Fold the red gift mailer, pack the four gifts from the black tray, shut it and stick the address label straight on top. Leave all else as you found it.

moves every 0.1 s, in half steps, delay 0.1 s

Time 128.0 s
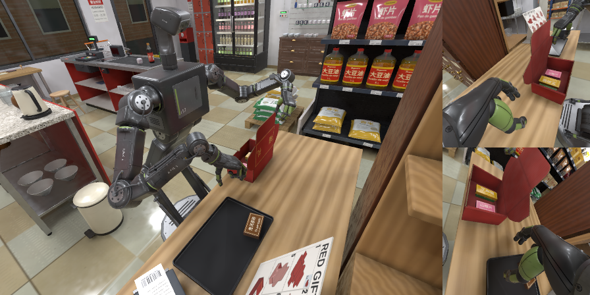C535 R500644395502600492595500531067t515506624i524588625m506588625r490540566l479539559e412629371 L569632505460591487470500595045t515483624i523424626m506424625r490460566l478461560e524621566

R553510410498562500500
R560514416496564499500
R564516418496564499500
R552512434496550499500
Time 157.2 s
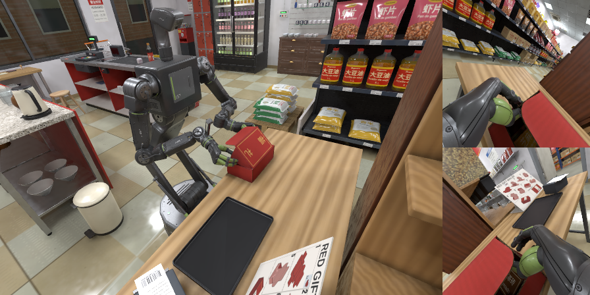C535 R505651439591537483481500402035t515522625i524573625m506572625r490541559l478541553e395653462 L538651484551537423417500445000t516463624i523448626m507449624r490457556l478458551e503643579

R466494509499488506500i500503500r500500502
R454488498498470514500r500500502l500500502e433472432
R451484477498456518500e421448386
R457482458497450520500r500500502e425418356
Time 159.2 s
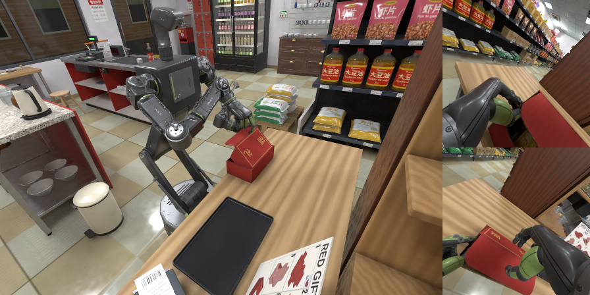C535 R520627463502600499581497442050t515514625i524580625m506579625r490540566l479539560e452604420 L537651483551537422416500445000t515464624i523449626m506450624r490457556l478458551e503643579

R513544522e506510513 Lm499504499
R503520506e500502500
hold
hold
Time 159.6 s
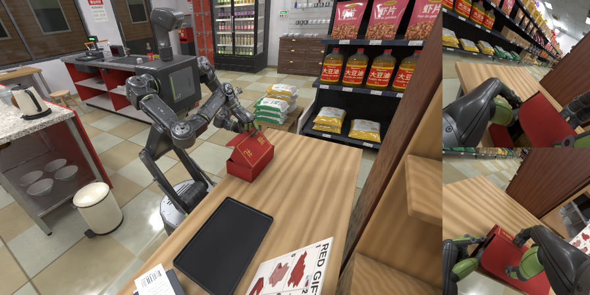C535 R523634467502600498582497442050t515514625i524580625m506579625r490540566l479539560e456606424 L537651483551537422416500445000t515464624i523449626m506450624r490457556l478458551e503643579

hold
L498498500t501491497i499507497m500502499
R498496500t500501499 Lt500499500i500499500m500499500
R498496500500502500500 Lt500502500i500498500m500498500
R496498497 L498500500t500504500i499496500m500496500
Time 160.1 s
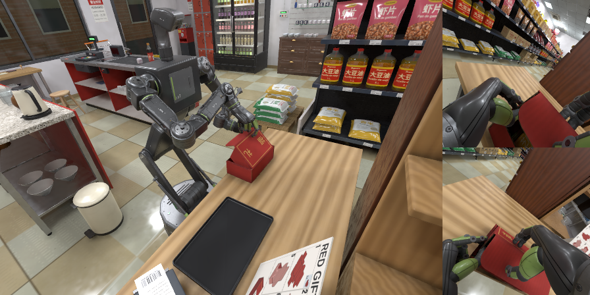C535 R523634467502600498581498442050t515514624i524580625m506579625r490540566l479539560e456606424 L537651483551537422416500445002t515465624i524448626m506449625r490457556l478458551e503643579

Lt500510500i500488500m500487501r500501502l500501501
L498498502t500522500i499475499m500478501r500500504l501503503
L489496509t500531500i500467499m500467500r500502506l500502505
R498500500 L479496517500504500500t500533500i500467500m500465500r500501503l500501503
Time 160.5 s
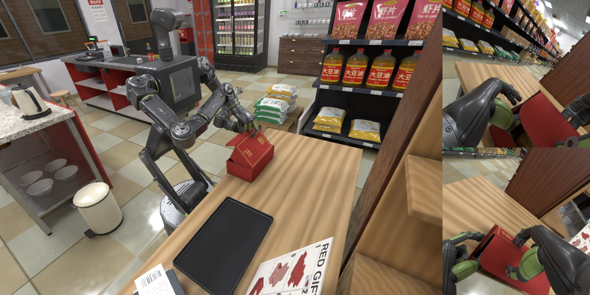C535 R523634467502600498581498441050t515514624i524580625m506579625r490540566l479539560e456606424 L537652484550538422416500446034t515480624i523430626m506432626r490458559l479460553e503643579

L479492533508520501500t500520500i500478500m501475500r500503504l500500502e519472555
Rt500500501 L489486547514536502500i500488499r500502503l501500502e544440591
L511482550518548504500r500501503e559408609
L528484548520554505500r500500502e561380612
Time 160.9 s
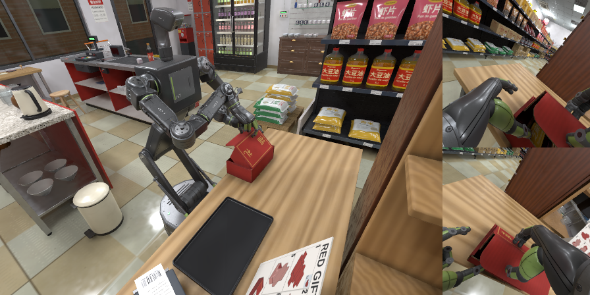C535 R523634467502600498581498441050t515514624i524580625m506579625r490540566l479539560e456606424 L534650491534544417407502463089t515505625i523402626m506402626r490461564l479461557e507637591

L534484547520554505500l500500502e550364602
L537484541522554505500r500499501
L550490521526552502500l500500502
L567498499529548498500
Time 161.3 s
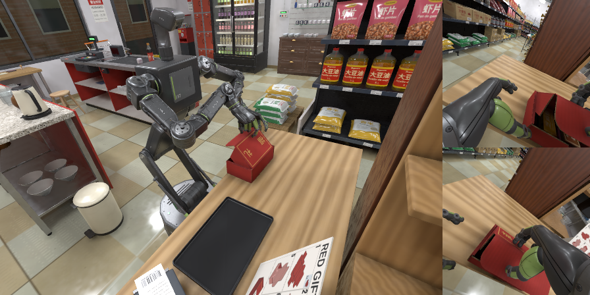C535 R523634467502600498581498441050t515514625i524580625m506579625r490540566l479539560e456606424 L541648501498559419400500503090t515506625i523400625m507401626r490460566l479461559e518609613

L568498487527540498500
L560496486522536499500
L554498487520534499500
L552498487521530497500
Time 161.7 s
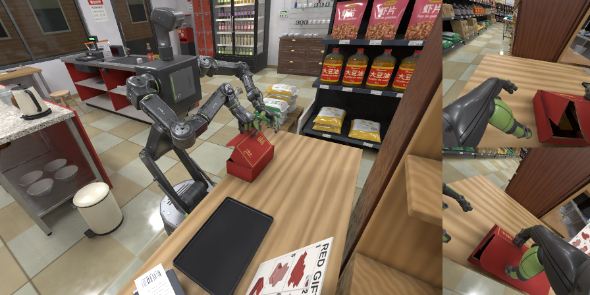C535 R523634467502600498581498441050t515514625i524580625m506579625r490540566l479539560e456606424 L555648500476572435405497532090t515506625i523400625m507401626r490459566l479461559e526596611

L551498485521530497500
L551498483520530499500
Rt500501499 L537500469525536497500
L515508452529544496500
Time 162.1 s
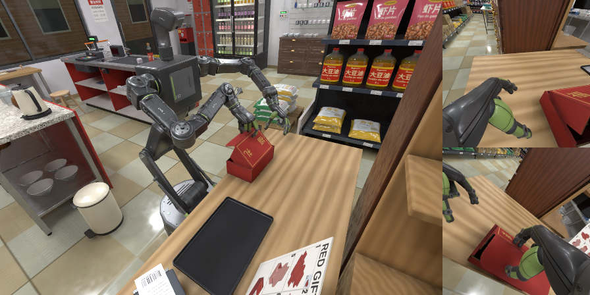C535 R523634467502600498581498441050t515514625i524580625m506579625r490540566l479539560e456606424 L567649497463581454415491552090t515506625i523400625m507401626r490459566l479461559e534588601

L490512442531548498500
L474510442531548498500
R496502499497500494500 L463508444529544496500
R496506501492500487500 L457508446525538495500
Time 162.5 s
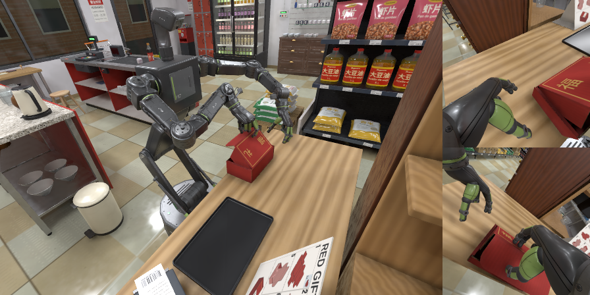C535 R523634467502600498581497441050t515514624i524580625m506579625r490540566l479539560e456606424 L564652486453587488438477575090t515506625i523400625m507401626r490459566l479461559e541588580

R498516500486502482500 L445508448516526498500e505494424
R503526496485502478500t501500501 L434506452e503490450
R507530491490500484500 L448504468e499500478
R514528488 L475500488e499506494
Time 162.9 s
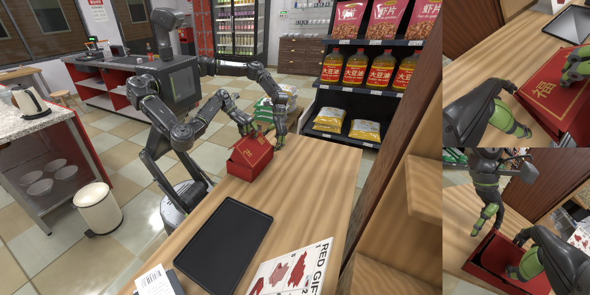C535 R524638466516598489579480442051t515514624i524580625m506579625r490540566l479539560e454608424 L552654475453588505450469581090t515506625i523400625m507401626r490459566l479461559e543586564

R516522488502500502500 Le500500498
R511516491503500506500 Li501501501
R505506493503500505500t500501500 Li501502501
R501502496502500500500t500506499i500498500m500498500l500500499
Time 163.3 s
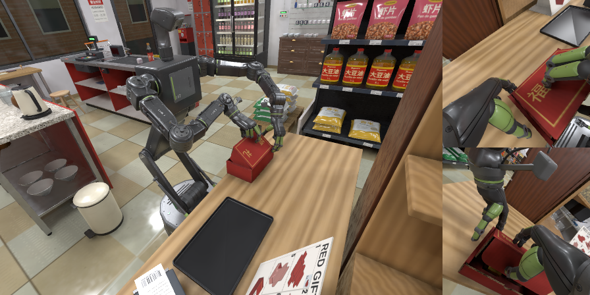C535 R527642464514599490580483442052t515512625i524580625m506579625r490540566l479539560e453609424 L551654475453588504450469581090t515506625i524399625m507401626r490459566l479461559e543587564

Rt500509499i500497500m500497500r500500498l500500498 L498498500
Rr500500497l500500497
Li500502501
Rr500500497l501501498 Li500502500
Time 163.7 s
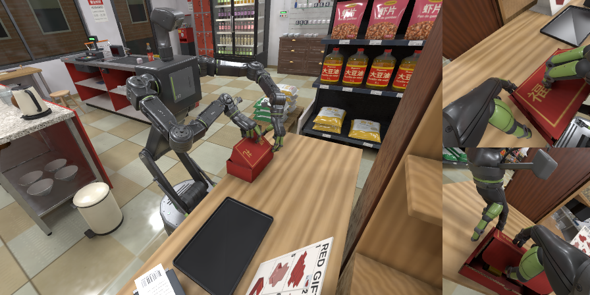C535 R527642464514599490580483442050t515513624i524578625m506578625r490540564l479539558e453609424 L551654475453588504450469581090t515506625i524400625m507401626r490459566l479461559e543587564

Rr500500497l501501498 L496498499i500503500
Rt500505500l501501498 L494498499
Rt500503500i500499500m500499500r500501498l500501498
Ri499500500
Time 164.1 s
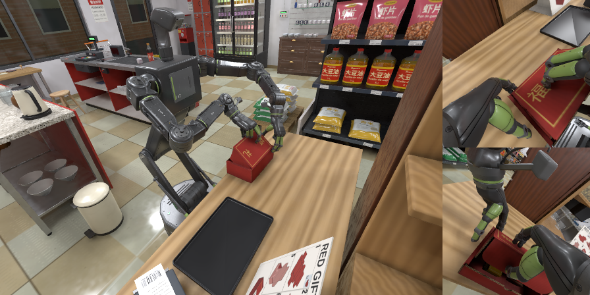C535 R527642464514598490580483442050t515513624i524578625m506578625r490540561l479540555e453609424 L551654475453588504450469581090t515506625i524400625m507401626r490459566l479461559e543587564

Rt500502500m500501500r500501500l500500501
Rr500500501
R496504499498500498500t500502500r500500502l500499502
R491514505491502489500t501504500m500499500 Li500503501
R484524510487502480500t501506500i500498500m500498500
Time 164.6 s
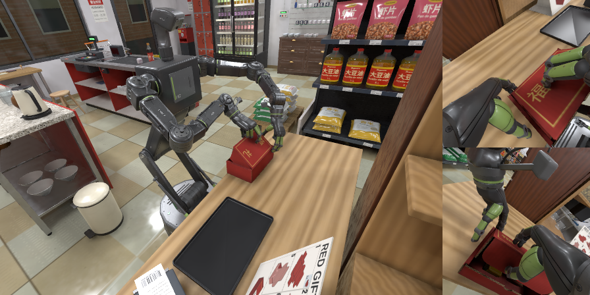C535 R527642464515598490580482442051t515512624i523579625m506579625r490541561l479540556e453610424 L551654475453588504450469581090t515506625i524400625m507401626r490459566l479461559e543587564

R484528512485500478500t501508500m500497500r500500498l500501498
R484526510486500482500i500497500r500500497l501501498
Rt501506500l501501498
R496508501498500498500t501504500i500498500m500497500r500501498l500500498
